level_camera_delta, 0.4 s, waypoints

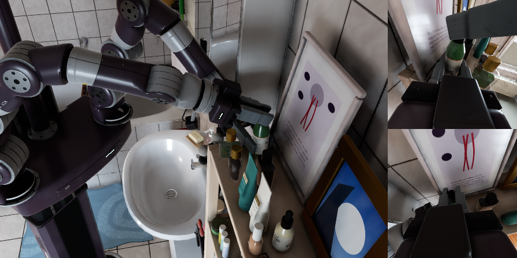R 149 490 606, 92 38 5, 5 0 -100, 18. L 149 569 604, 44 10 -89, -90 1 -44, 35. Camera 2066, 0 66 75, 100 0 0

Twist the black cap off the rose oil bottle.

R501501500500455500491 L501500500498500500485
